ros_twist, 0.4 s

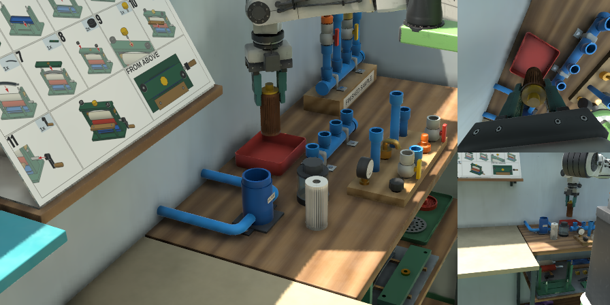R 946 -202 167, 0 1 -100, -71 -71 0, 42. Base. Camera 85 1080 849, 54 -70 -47, -81 -58 -5

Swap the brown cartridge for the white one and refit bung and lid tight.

twist: {linear: {x: 0.004, y: -0.006, z: -0.069}, angular: {x: 0.00, y: -0.01, z: -0.08}}
gripper: {position: 0.038}
cmd_vel: {linear: {x: 0.000, y: 0.000}, angular: {z: 0.000}}
